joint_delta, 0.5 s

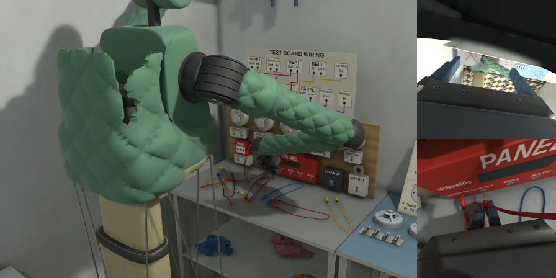R joints 61 26 -101 97 21 -69 92, 756 4 46, 58 -1 -82, -1 -100 0, 11. L joints 126 18 -108 68 123 -97 47, 883 35 812, 0 0 -100, 0 -100 0, 110. Torso joints 922. Camera -861 -1030 921, 70 63 -34, 65 -76 -6

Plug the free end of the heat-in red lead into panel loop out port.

R505496508478524518476489
